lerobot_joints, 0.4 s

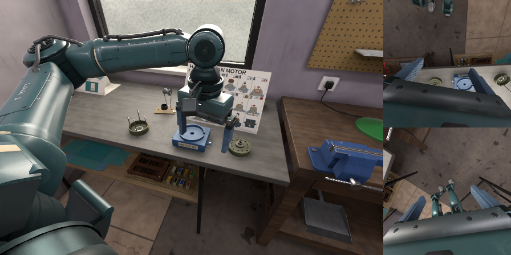R joints 109 65 -84 122 -71 105 -98, 351 -261 312, 1 0 -100, -37 -93 0, 110. L joints 105 53 -88 118 105 -97 66, 382 201 273, 0 -1 -100, 0 100 -1, 110. Torso joints 460. Base. Camera 101 48 551, 66 44 -61, 55 -83 0
{"right_j1.pos": 108.9, "right_j2.pos": 65.0, "right_j3.pos": -83.7, "right_j4.pos": 122.2, "right_j5.pos": -70.6, "right_j6.pos": 105.0, "right_j7.pos": -97.8, "right_grip.pos": 100, "left_j1.pos": 104.7, "left_j2.pos": 53.3, "left_j3.pos": -88.3, "left_j4.pos": 118.3, "left_j5.pos": 104.7, "left_j6.pos": -97.3, "left_j7.pos": 66.1, "left_grip.pos": 100, "t1.pos": 459.5, "forward.pos": 0.0, "left.pos": 0.0, "turn_left.pos": 0.0}

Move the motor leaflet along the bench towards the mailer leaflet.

{"right_j1.pos": 108.8, "right_j2.pos": 65.1, "right_j3.pos": -83.8, "right_j4.pos": 122.3, "right_j5.pos": -70.7, "right_j6.pos": 104.8, "right_j7.pos": -97.8, "right_grip.pos": 100, "left_j1.pos": 104.5, "left_j2.pos": 53.1, "left_j3.pos": -88.1, "left_j4.pos": 118.2, "left_j5.pos": 104.5, "left_j6.pos": -97.4, "left_j7.pos": 66.2, "left_grip.pos": 100, "t1.pos": 464.2, "forward.pos": 0.0, "left.pos": 0.0, "turn_left.pos": 0.0}
